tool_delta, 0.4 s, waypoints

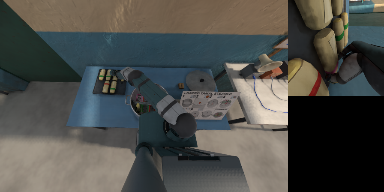R -309 866 673, 9 71 70, -99 0 12, 27, tips 15 17 124, 16 75 125, 6 44 67. Base. Head 0 66. Camera 890, 0 91 41, 100 0 0

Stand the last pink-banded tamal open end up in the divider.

R479499455499500499486t501507499i501494499m500500499 B500500500
